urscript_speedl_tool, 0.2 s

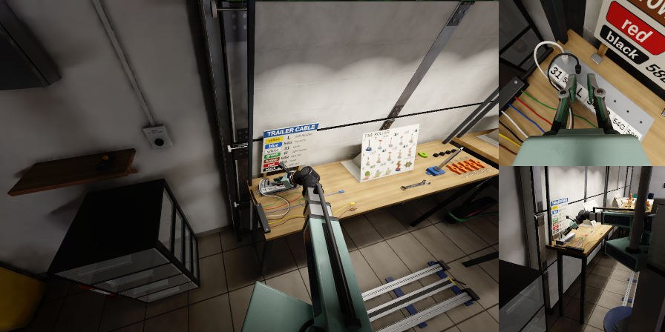R 145 723 600, -56 71 44, 55 -8 83, 19. Base. Camera 807, 0 71 71, 100 0 0

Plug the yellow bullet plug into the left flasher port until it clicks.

speedl(in_tool([-0.072, 0.049, -0.122, -0.44, -0.25, -0.52]), a=5)
rq_move(205)
set_base([0.000, 0.000, 0.00])
